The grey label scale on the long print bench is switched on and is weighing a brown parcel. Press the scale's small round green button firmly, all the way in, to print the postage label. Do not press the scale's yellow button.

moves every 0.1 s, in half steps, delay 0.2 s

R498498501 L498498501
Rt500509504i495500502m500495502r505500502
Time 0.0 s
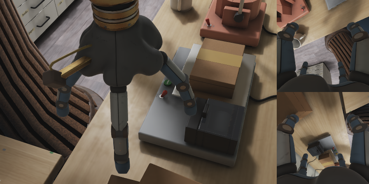C546 R489607346500600500502500600196t500390679i609500679m500609679r391500679e450558440 L506610483500600500498500400195t500610679i610500679m500390679r390500679e457553574

Rt500544512i477502509m500477509r523501509
Rt500583508i450504512m499450512r550502512
Rt500607487i440505509m499440509r560503509
Rt500590472i445503502m499445502r555503502
Rt500551475i468502499m500468499r532502499
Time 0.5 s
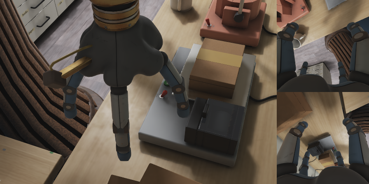C546 R489607346500600500502500600104t500454691i577503690m500577690r423501690e450558440 L506610483500600500498500400195t500610679i610500679m500390679r390500679e457553574

Ri492501500m500492500r508501500
Rt500506495i499500499m500499499r501500499
Rt500495504i494498490m500493490r508498490
Rt500490507i490496469m501485468r515497468
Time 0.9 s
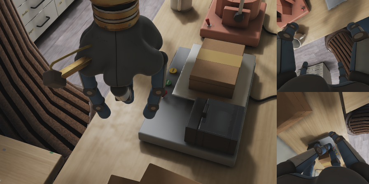C546 R489607346500600500502500600000t500524664i539506691m499539691r461504691e450558440 L506610483500600500498500400195t500610679i610500679m500390679r390500679e457553574

Rt500484510i498495449m501496450r504497450
Rt500480512i505497455m501503456r494498457
Rt500478514i505498475m501496465r488499474
Rt500489506i505500495m500504486
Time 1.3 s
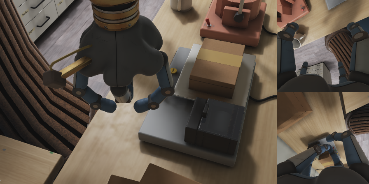C546 R489607346500600500502500600000t500517667i527501649m500533658r476501649e450558440 L506610483500600500498500400195t500610679i610500679m500390679r390500679e457553574

Ri503500497m500504495r496500496
R497498503t500498502i503500497
R501500517499498498500
R509504538496494495500
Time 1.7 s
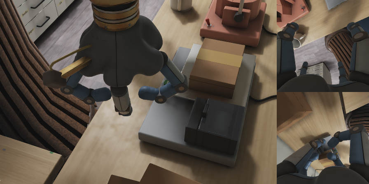C546 R489607346500600500502500600014t500500678i533500634m500534633r466500632e450559440 L506610483500600500498500400195t500610679i610500679m500390679r390500679e457553574

R514506555494492492500e475502556
R515506566493490490500e478496567
R518510571496488491500e471496566
R518514571496488491500e466496564
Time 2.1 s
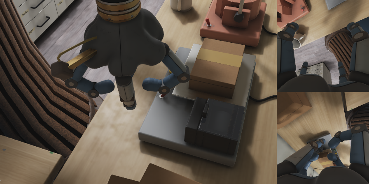C546 R492608354504600497498503600015t500500679i534500632m500534632r466500632e444559451 L505610483500600500498500400195t500610679i610500679m500390679r390500679e457553574

R518516571493488490500e466492569
R519520575493488490500e465488571
R522526580493486490500e462482575
R524532586492486488500e458478577
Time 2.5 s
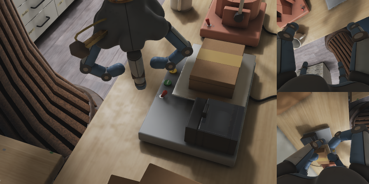C546 R497612370513599492489509599015t500500679i534500632m500534632r466500632e435558467 L506610483500600500498500400195t500610679i610500679m500390679r390500679e457553574

R523538588492486488500e453476575
R523544587491484486500e452476567
R523552582491484486500
R521558578491484486500
